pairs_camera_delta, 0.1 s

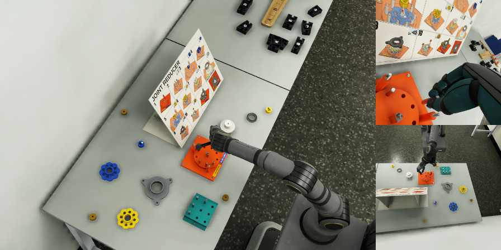R 101 63 1705, -4 51 86, 3 -86 51, 1, tips 12 33 105, 18 46 105, 3 46 106. Base. Camera 1598, 4 -50 -86

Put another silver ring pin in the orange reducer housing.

position x=-1 y=+11 z=+30 rotation rx=+0.2 ry=+0.1 rz=+0.6 grip=-1 thumb thumb_x=+0 thumb_y=+2 thumb_z=-1 index index_x=+0 index_y=-1 index_z=+0 middle middle_x=+0 middle_y=-1 middle_z=-1 | base forward=+0 left=+0 turn_left=+0.0
